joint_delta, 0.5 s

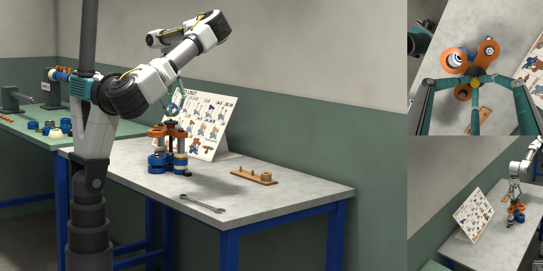R joints 128 3 -98 103 121 -78 94, 446 164 228, 0 0 -100, 100 2 0, 14, tips 0 -14 199, 12 7 199, -11 7 199. Torso joints 281. Base. Camera -869 -1840 644, 58 79 -21, 81 -59 1

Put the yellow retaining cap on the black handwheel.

R492497494502491508503487t500510497i488491495m513492495 B500500500
